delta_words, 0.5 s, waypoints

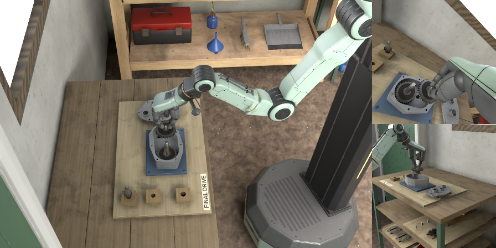R -72 1216 1014, -2 100 0, -99 -2 12, 0, tips 19 43 149, 22 70 150, 8 54 76, -14 52 67. Camera 1371, 0 77 64, 100 0 0

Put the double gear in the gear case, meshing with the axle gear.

R down 46 near 1 ccw 3t503518494i503482493m500499500r500500500
